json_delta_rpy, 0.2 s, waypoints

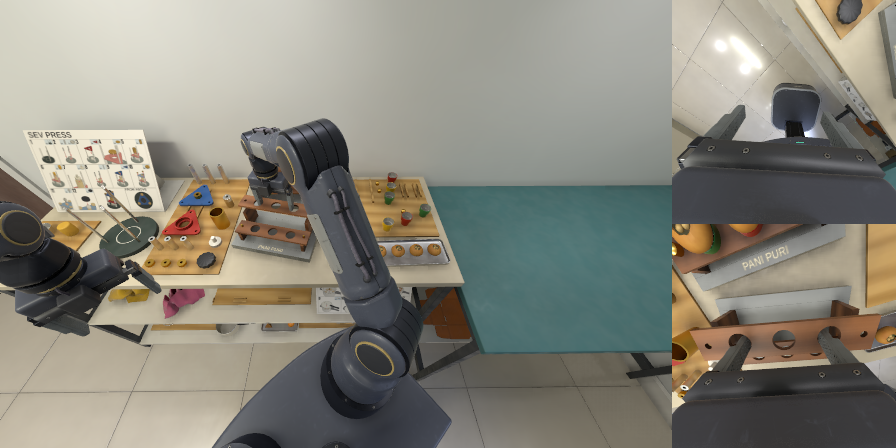R 576 -260 132, -1 0 -100, -80 -60 0, 99. L 420 148 250, 0 0 -100, 0 -100 0, 110. Base. Head -41 50. Camera 31 -51 688, 48 -42 -77, -66 -75 0

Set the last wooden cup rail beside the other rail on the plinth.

{"right": {"position": {"x": -0.6, "y": 0.1, "z": -11.7}, "rotation": {"roll": -0.3, "pitch": -0.3, "yaw": 0.0}, "grip": 0.81}, "left": {"position": {"x": 0.2, "y": 0.1, "z": -0.1}}}
